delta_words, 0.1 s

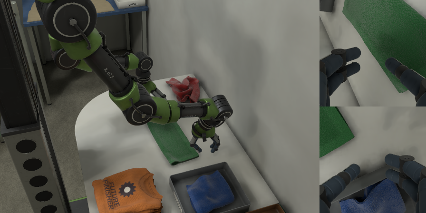R 194 1054 966, 19 98 7, 98 -19 0, 34, tips 0 -26 146, 12 25 147, -12 25 147. L 9 1055 1213, 54 68 -49, -56 73 39, 34, tips 0 26 146, 12 -25 147, -12 -25 147. Base. Camera 1152, 0 65 76, 100 0 0

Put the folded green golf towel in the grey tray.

R left 7 up 3 away 15 cw 6 tipleft 1 open 4t500498500i500502500m500502500 L left 3 up 3 near 5 tipnear 2 ccw 12 tipleft 4 open 5t500502500i500498500m500497500 B500500500
